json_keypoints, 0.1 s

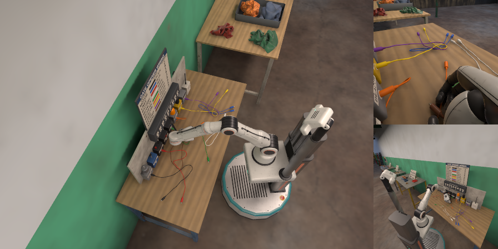R 633 -265 2, 27 -44 -86, -94 -31 -14, 17, tips 25 39 154, 24 94 156, 9 62 105, -14 57 93, -31 55 84. Base. Camera 560 721 1819, 2 -50 -87, -100 5 -5
{"arm": {"points": [600.6, -213.0, 105.0, 650.3, -259.7, 4.6, 615.6, -271.1, -0.5], "thumb": [24.7, 39.4, 154.0], "index": [24.5, 93.5, 155.8], "middle": [8.9, 61.6, 105.0], "ring": [-13.9, 57.0, 93.4], "little": [-30.6, 54.9, 84.3]}, "base": [0.0, 0.0, 0.000]}

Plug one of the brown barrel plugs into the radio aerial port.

{"arm": {"points": [600.2, -212.8, 101.4, 650.1, -259.5, 1.1, 615.3, -270.8, -4.1], "thumb": [23.9, 39.4, 153.9], "index": [24.6, 93.8, 156.8], "middle": [8.9, 61.7, 105.2], "ring": [-13.9, 57.0, 93.5], "little": [-30.1, 54.9, 83.8]}, "base": [0.0, 0.1, 0.000]}
